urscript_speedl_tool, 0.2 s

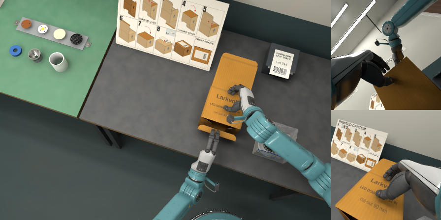R 225 1127 419, -43 87 24, 32 -10 94, 44, tips 16 18 125, 21 77 125, 5 77 126. L 171 1160 295, 33 14 93, -4 99 -13, 25, tips 15 -28 125, 21 -67 126, 4 -67 125. Base. Camera 2102, 0 95 32, 100 0 0

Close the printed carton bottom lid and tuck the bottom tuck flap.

speedl(in_tool([0.000, 0.000, 0.000, 0.00, 0.00, 0.00]), a=5) # right
rq_move(124) # right
set_thumb([0.000, 0.000, 0.000]) # right
set_index([0.000, 0.000, 0.000]) # right
set_middle([0.000, 0.000, 0.000]) # right
speedl(in_tool([0.001, 0.011, 0.043, -0.14, 0.00, 0.03]), a=5) # left
rq_move(188) # left
set_thumb([0.000, 0.001, -0.006]) # left
set_index([0.000, 0.000, 0.000]) # left
set_middle([0.000, 0.000, 0.000]) # left
set_base([0.000, 0.000, 0.00])
